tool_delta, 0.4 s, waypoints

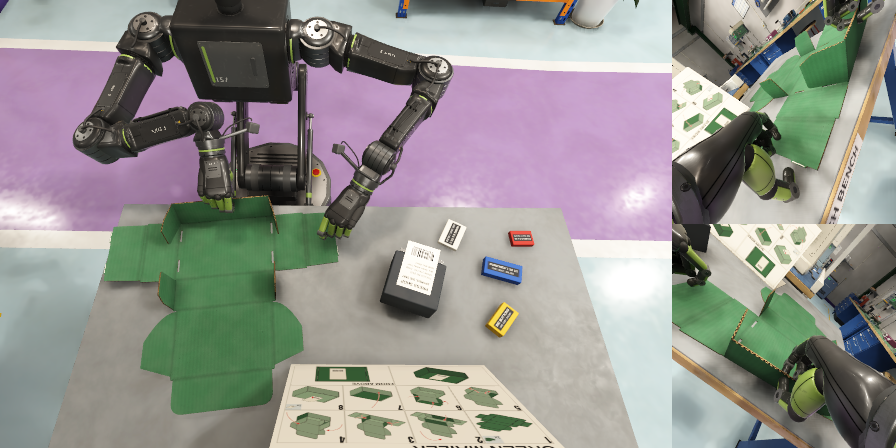R -250 806 470, 3 99 -15, 12 -15 -98, 0, tips 18 37 105, 20 51 108, 6 44 70, -10 40 62, -21 39 56. L 6 850 427, -15 97 -19, 60 24 76, 29, tips 16 -16 107, 16 -77 108, 6 -43 74, -10 -40 66, -22 -39 60. Base. Camera 1657, 1 89 46, 100 -2 0

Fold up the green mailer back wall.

R501514473501501500500t502514492i502486491m500500495r500501495l500501497 L501499501500500500499t500500500i500500500m500500500r500500501l500501500 B500500500
